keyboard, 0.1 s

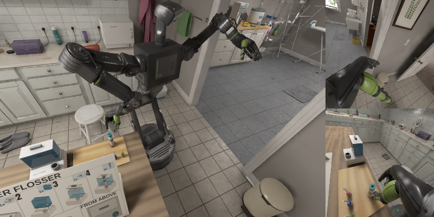R -228 639 496, -15 91 -39, -93 0 36, 20, tips 15 22 124, 15 71 126, 6 43 74, -9 40 66, -21 39 59. L 499 304 759, 21 62 -76, -96 -3 -29, 96, tips 15 12 123, 21 -106 124, 4 -106 125, -13 -107 122, -28 -104 102. Base. Camera 781, 5 69 73, 100 -8 0

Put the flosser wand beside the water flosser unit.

R> a2 f10 s4 z2
